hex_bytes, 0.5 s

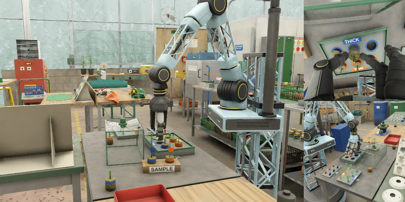R 37 358 1254, 0 100 0, -5 0 100, 30, tips 0 -28 176, 30 95 176, 0 25 178, -30 94 176. Base. Camera 451, 0 16 99, 100 1 0

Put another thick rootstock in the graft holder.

7F980084A800800800E65800800800800800800800800800800800800800800800
